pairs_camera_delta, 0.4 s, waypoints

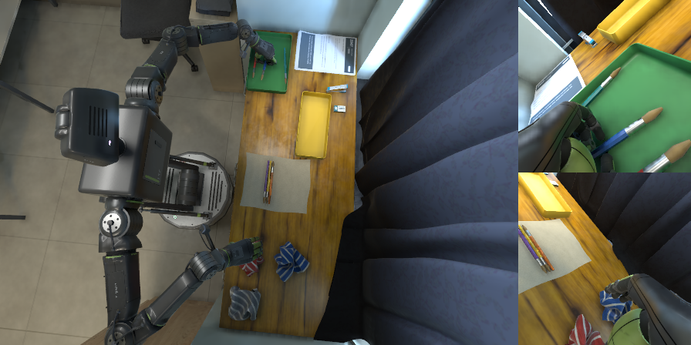R -60 263 937, 0 20 98, 96 -27 6, 96, tips 15 -12 123, 21 106 124, 4 106 125, -13 107 122, -28 104 102. L 33 -548 1305, 1 19 98, -98 -20 5, 10, tips 17 -29 106, 18 -64 108, 6 -43 74, -10 -40 66, -22 -40 59. Base. Camera 1922, 0 -20 -98

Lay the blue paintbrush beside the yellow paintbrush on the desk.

L: position x=+0 y=+0 z=+2 rotation rx=+0.0 ry=-0.1 rz=+0.0 grip=-6 thumb thumb_x=+0 thumb_y=-5 thumb_z=+0 index index_x=+0 index_y=+4 index_z=+0 middle middle_x=+0 middle_y=+0 middle_z=+0 ring ring_x=+0 ring_y=+0 ring_z=+0 little little_x=+1 little_y=+0 little_z=+0 | base forward=+0 left=+0 turn_left=+0.0
